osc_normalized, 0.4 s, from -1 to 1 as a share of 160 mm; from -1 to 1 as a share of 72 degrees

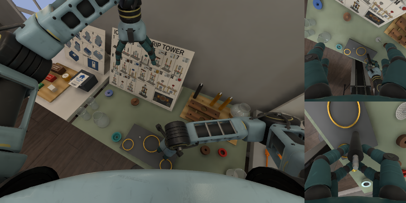R 226 -74 876, -1 0 -100, 61 -79 0, 18, tips 19 -16 131, 19 18 131, -19 5 127, -19 -5 127. L 493 60 1163, 0 0 -100, 0 -100 0, 112, tips 19 66 131, 19 -66 131, -19 -66 131, -19 66 131. Base. Head 0 58. Camera 122 0 1456, 53 0 -85, 0 -100 0

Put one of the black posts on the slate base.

[0.006, 0.101, -0.001, 0.002, -0.008, -0.710, 0.94, 0.000, 0.000, 0.000, 0.000, 0.000, 0.000, 0.000, 0.000, 0.000, 0.000, 0.000, 0.000, 0.000, 0.000, 0.000, 0.000, 0.000, 0.000, -1.00, 0.000, 0.000, 0.000, 0.000, 0.000, 0.000, 0.000, 0.000, 0.000, 0.000, 0.000, 0.000, 0.000, 0.000, 0.000, 0.000, 0.000]
